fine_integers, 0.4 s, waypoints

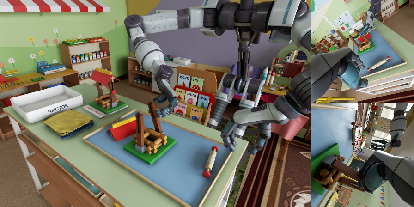R 702 -86 169, 94 4 -33, -4 100 0, 22, tips 21 37 152, 29 79 154, 6 80 154. L 700 279 181, 0 0 -100, -26 96 0, 37, tips 22 -29 153, 30 -87 155, 6 -87 155. Camera 1239 387 563, -67 -60 -44, -67 75 1
70175,-8595,16862,-322,19033,281,2206,2055,3678,15242,2915,7867,15424,557,7982,15403,69998,27928,18146,4165,-31102,-17,3747,2175,-2891,15327,2994,-8687,15483,594,-8670,15494

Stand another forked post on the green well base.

67566,-8891,16298,-242,16746,356,722,2358,6364,14347,2897,6071,14823,656,6953,15083,70016,27966,18093,4163,-31095,-14,3725,2180,-2815,15328,2996,-8619,15482,593,-8747,15495
